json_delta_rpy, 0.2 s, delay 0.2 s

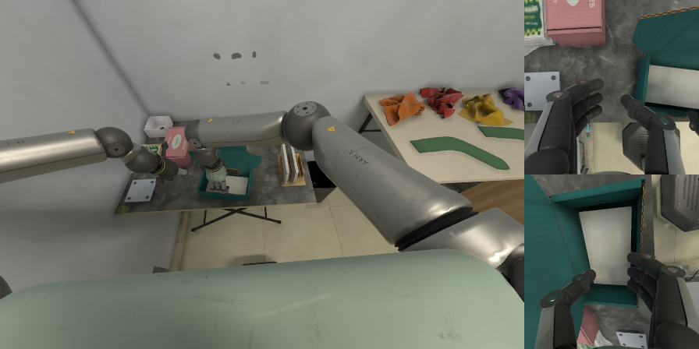R 526 133 110, 18 -2 -98, -97 17 -18, 46, tips 0 -33 145, 23 31 147, 0 31 147, -23 31 147. L 545 316 152, 41 2 -91, -12 -99 -8, 26, tips 0 23 145, 23 -20 146, 0 -21 146, -23 -21 147. Camera 126 -2 752, 54 -4 -84, -8 -100 0

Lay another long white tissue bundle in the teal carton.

{"right": {"position": {"x": -3.4, "y": 1.0, "z": 11.9}, "rotation": {"roll": 0.2, "pitch": -0.3, "yaw": -0.1}}}
